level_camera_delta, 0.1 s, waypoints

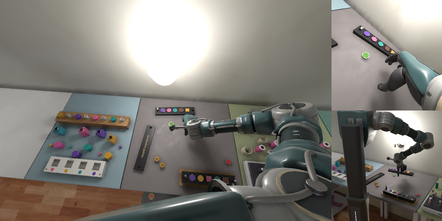R 117 749 344, -1 100 0, 3 0 100, 72, tips 15 3 124, 24 90 126, 7 90 125, -10 40 66, -22 39 59. Base. Camera 823, 0 85 52, 100 0 0

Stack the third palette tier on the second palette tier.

R489500530501506500501t500501500i500500500m500500500r500500499l500500500 B499500500
